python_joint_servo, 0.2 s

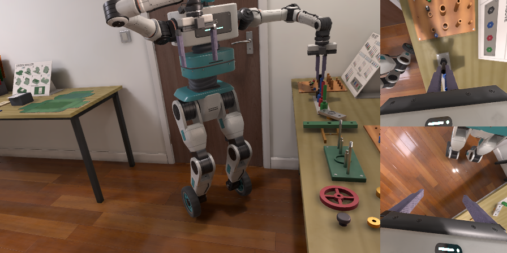R joints 121 50 -98 113 -66 97 -117, 388 -209 1076, 0 0 -100, 0 100 0, 128. L joints 34 88 -45 106 85 -80 -25, 362 480 860, 0 0 -100, 68 73 0, 14. Torso joints 359. Base. Camera 1389 -687 1264, -86 34 -39, 42 90 -13
right.servo_j([2.105, 0.870, -1.709, 1.967, -1.150, 1.690, -2.043])
right.gripper.move(0.128)
left.servo_j([0.598, 1.536, -0.783, 1.852, 1.491, -1.405, -0.442])
left.gripper.move(0.014)
torso.move(0.359)
base.move(0.000, 0.000, 0.000)

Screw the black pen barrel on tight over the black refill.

left.servo_j([0.591, 1.538, -0.777, 1.854, 1.489, -1.403, -0.920])
left.gripper.move(0.010)
